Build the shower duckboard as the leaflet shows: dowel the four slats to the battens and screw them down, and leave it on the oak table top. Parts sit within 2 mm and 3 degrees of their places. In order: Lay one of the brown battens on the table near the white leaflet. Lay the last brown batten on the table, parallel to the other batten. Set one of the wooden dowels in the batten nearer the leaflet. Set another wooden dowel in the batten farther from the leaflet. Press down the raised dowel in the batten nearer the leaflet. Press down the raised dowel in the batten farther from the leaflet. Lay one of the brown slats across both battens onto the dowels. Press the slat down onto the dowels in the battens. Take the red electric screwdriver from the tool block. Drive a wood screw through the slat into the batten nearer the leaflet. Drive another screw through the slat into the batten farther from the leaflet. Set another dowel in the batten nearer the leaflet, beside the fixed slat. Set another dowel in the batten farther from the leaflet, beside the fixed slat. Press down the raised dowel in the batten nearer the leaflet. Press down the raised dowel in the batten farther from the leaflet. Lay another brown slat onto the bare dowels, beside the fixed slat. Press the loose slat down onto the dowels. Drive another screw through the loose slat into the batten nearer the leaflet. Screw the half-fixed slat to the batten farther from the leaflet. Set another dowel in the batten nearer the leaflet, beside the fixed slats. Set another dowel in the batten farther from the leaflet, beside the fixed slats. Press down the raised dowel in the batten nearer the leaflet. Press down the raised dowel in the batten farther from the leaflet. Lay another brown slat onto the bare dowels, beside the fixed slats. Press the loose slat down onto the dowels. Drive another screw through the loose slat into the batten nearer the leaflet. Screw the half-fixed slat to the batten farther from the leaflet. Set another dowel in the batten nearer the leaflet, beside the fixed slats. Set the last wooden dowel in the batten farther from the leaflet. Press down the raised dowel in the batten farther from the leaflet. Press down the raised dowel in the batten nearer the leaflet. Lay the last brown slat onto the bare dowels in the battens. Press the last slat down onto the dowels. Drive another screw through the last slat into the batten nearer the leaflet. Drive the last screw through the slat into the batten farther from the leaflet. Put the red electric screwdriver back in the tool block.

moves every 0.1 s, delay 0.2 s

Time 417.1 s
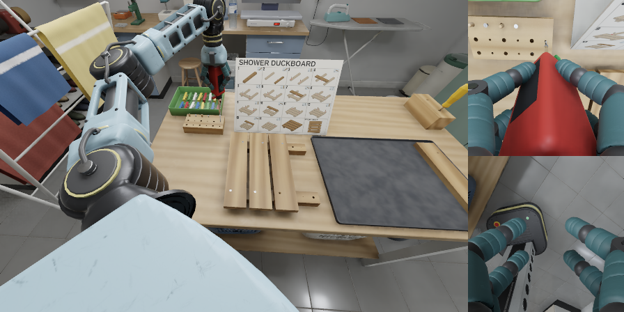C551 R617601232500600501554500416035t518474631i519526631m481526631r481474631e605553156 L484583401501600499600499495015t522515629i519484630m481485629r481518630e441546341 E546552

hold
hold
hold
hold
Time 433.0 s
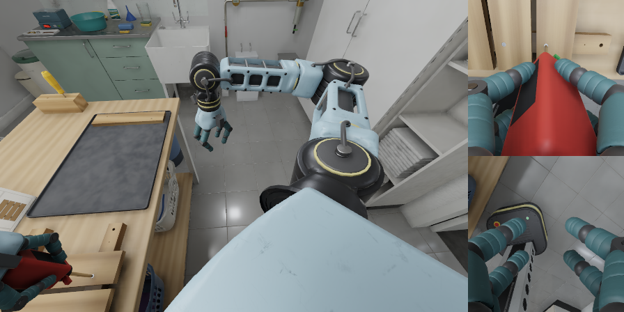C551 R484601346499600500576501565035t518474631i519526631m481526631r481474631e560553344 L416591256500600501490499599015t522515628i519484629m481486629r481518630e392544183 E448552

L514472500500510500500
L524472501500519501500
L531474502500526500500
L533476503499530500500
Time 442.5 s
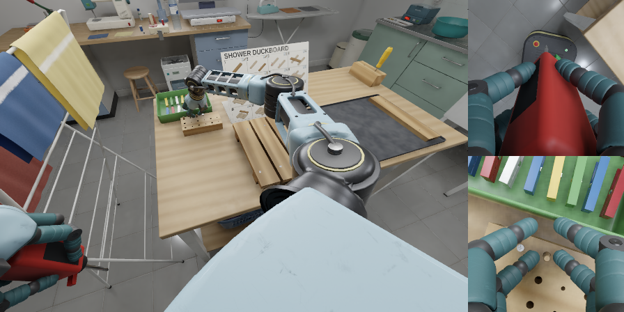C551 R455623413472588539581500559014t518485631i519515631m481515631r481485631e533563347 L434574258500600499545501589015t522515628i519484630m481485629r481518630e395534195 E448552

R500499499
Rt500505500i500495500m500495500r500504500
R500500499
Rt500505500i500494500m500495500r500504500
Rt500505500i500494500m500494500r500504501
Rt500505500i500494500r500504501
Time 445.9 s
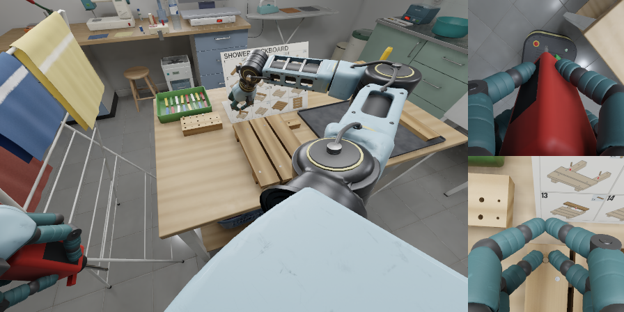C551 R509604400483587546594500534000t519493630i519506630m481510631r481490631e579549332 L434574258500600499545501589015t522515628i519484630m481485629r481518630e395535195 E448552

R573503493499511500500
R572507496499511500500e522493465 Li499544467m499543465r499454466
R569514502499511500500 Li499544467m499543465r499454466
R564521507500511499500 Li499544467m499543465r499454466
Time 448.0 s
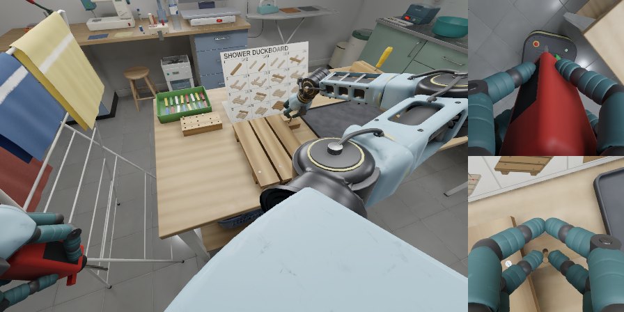C551 R564619406497588547600501505000t519493630i519506630m481510631r481489631e594545313 L434574258500600499545501589015t522515628i519484630m481485629r481518630e395535195 E448552

Li499544467m499543465r499454466
Li499544467m499543465r499454466
Li499544467m499543465r499454466
R499501500 Li499544467m499543465r499454466
R499503500 Li499544467m499543465r499454466
R499504500 Li499544467m499543465r499454466
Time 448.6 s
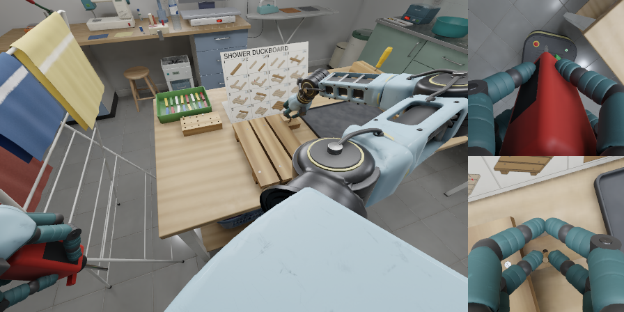C551 R564620406497588547600501505000t519493630i519506630m481510631r481489631e593545314 L434574258500600499545501589015t522515628i519484630m481485629r481518630e395535195 E448552

R500505499 Li498544467m499543465r498454466
R500505499e500505501 Li498544467m499543465r498454466
R500504499 Li498544467m499543465r498454466
R500502499 Li498544467m499543465r498454466
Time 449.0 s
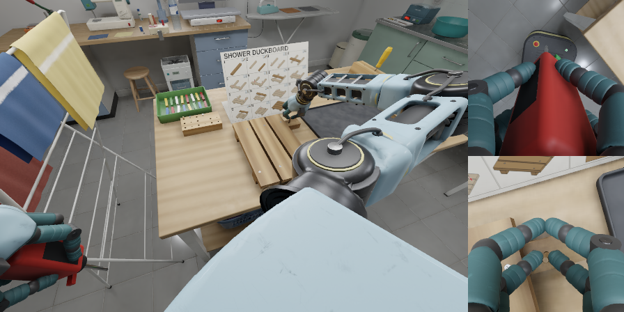C551 R564622407497588547600501505000t519493630i519506630m481510631r481489631e593545315 L434574258500600499545501589015t522515628i519484630m481485629r481518630e395535195 E448552

Li498544467m499543465r498454466
Li498544467m499543465r498454466
Li498544467m499543465r498454466
Li498544467m499543465r498454466
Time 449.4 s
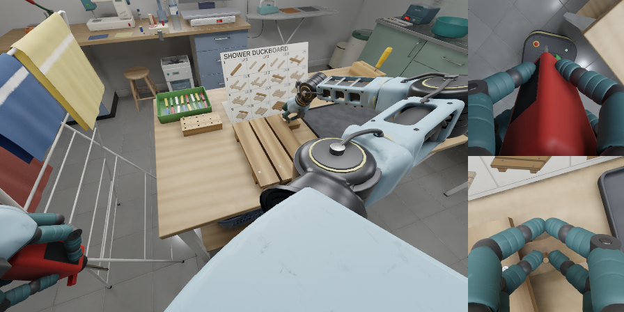C551 R564623407497588547600501505000t519493630i519506630m481510631r481490631e593547315 L434574258500600500545501589015t522515628i519484630m481485629r481518630e395535195 E448552

Li498544467m499543465r498454466
R500498498 Li498544467m499543464r498454466
R500496498 Li498544467m499543464r498454466
R500494498 Li498544467m499543464r498454466
R500492499 Li498544467m499543464r498454466
R500490498i500498499m500496499 Li498544467m498543464r498454466
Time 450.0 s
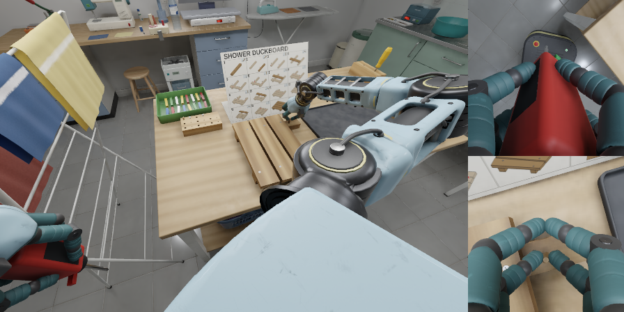C551 R564622407497588547600501505000t519493630i519506630m481510631r481490631e593547314 L434574258500600499545501589015t522515628i519484630m481485629r481518630e395535195 E448552

R500490498i500499499m500497499r500502499 Li498544467m498543464r498454466
R500492498t500501500i500499500 Li498544467m498543464r498454466
Rm500499500r500499500 Li498544467m498543464r498454466
R501498499i500499500m500500501 Li498544467m498543464r498454466
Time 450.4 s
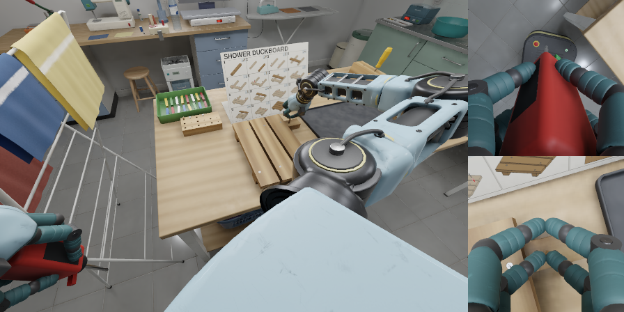C551 R564619407497588547600501505000t519493630i519507630m481507630r481492630e593546314 L434574258500600500545501589015t522515628i519484630m481485629r481518630e395535195 E448552

Li498544467m498543464r498454466
Li498544467m498543464r498454466
R498498498 Li498544467m498543464r498454466
R490493497501499500500t500499500i500501500m500502500r500499501 Li498544467m498543464r498454466
R478488495501497500500t500495500i500505500m500505500r500496501 Li498544467m498543464r498454466
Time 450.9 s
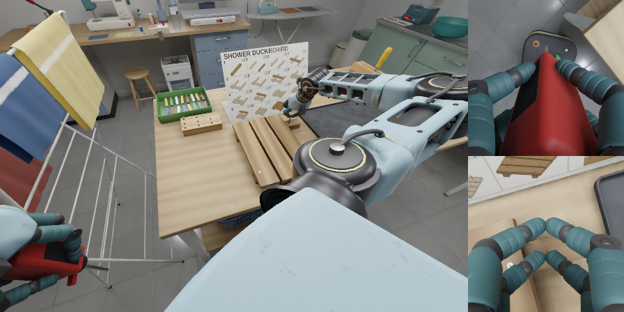C551 R564619407497588547600501505000t519493631i519507631m481507631r481491630e594546313 L434574258500600499545501589015t522515628i519484630m481485629r481518630e395535195 E448552

R459489492500494500500t500493500i500508500m500507500r500494501 Li498544467m498543464r498454466
R442493489500491500500t500494500m500506500 Li498544467m498543464r498454466
R431497488500489500500 Li498544467m498543464r498454466
R426498487500489500500e484507524 Li498543467m498543464r498454466
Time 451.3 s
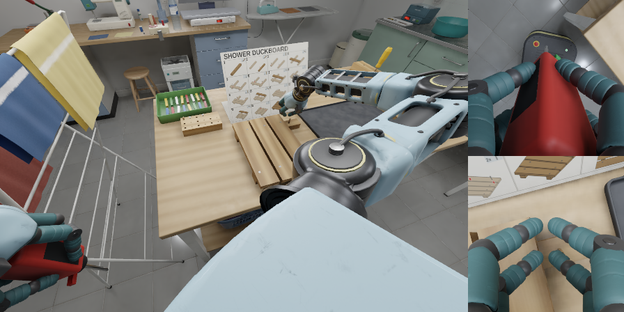C551 R554616405495588548600500509009t519487631i519512631m481512631r481487631e592545316 L434574258500600499545501589015t522515628i519484630m481485629r481518630e395535195 E448552

R425498488500488500500e481511527 Li498543467m498543464r498454466
R425498489500488500500 Li498544467m498543464r498454466
R425498493500488500500 Li498544467m498543464r498454466
R424499496500488501500 Li498543467m498543464r498454466
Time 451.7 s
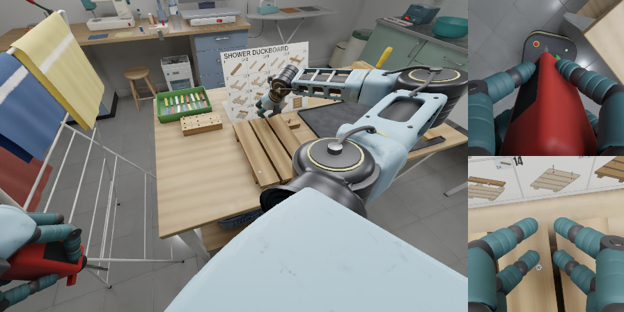C551 R528615401489588546597500523014t519485631i519515631m481515631r481485631e586548325 L434574258500600499545501589015t522515628i519484630m481485629r481518630e395535195 E449552

R424499501501488501500 Li498543467m498543464r498454466
R425499504501489501500 Li498543467m498543464r498454466
R425499507501489500500 Li498544467m498543464r498454466
R425499509500489500500 Li498543467m498543464r498454466
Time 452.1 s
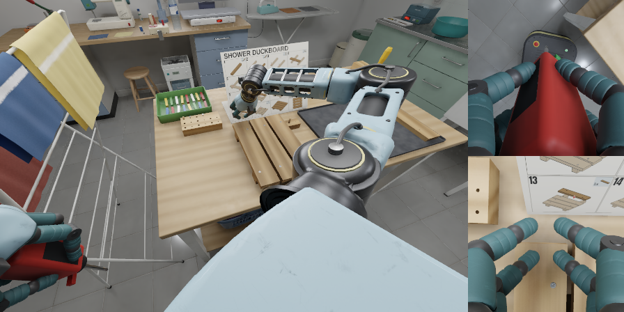C551 R501615401483588544593500537014t519485631i519515631m481515631r481485631e572553337 L434574258500600500545501589015t522515628i519484630m481485629r481518630e395535195 E448552

R424498509501488500500e441510524 Li498543467m498543464r498454466
R425498509501488501500 Li498543467m498543464r498454466
R426498510501488501500 Li498543467m498543464r498454466
R428498509501489501500 Li498543467m498543464r498454466
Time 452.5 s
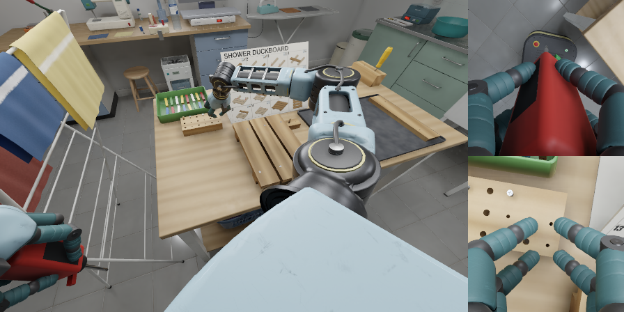C551 R475615404477588541587500549014t519485631i519515631m481515631r481485631e552557346 L434574258500600499545501589015t522515628i519484630m481485629r481518630e395534195 E448552

R435498508501490501500 Li498543467m498543464r498454466
R445498507502492500500 Li498543467m498543464r498454466
R460498505502494500500 Li498543467m498543464r498454466
R473498503502496501500 Li498543467m498543464r498454466
